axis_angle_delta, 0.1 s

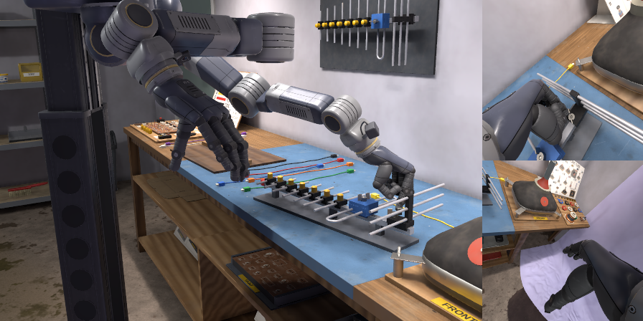R 291 -461 263, 0 0 -100, 94 -34 0, 96, tips 15 -12 123, 21 106 124, 4 106 125, -13 107 122, -28 104 102. L 654 -139 84, 4 -20 -98, -98 -21 0, 0, tips 21 -44 80, 18 -47 124, 6 -44 75, -10 -40 66, -23 -39 59. Base. Camera 412 -1166 452, -9 96 -24, 100 9 -4

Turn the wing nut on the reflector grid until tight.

right position: 0.0 0.0 0.0
left position: 0.2 -0.9 0.0; rotation: -0.83 -0.54 -0.14 0.2; thumb: 0.0 0.0 0.0; index: -0.1 -0.1 0.0; middle: 0.0 0.0 0.0; ring: 0.0 0.0 0.1; little: 0.0 0.0 0.0
base: 0.0 0.0 0.0
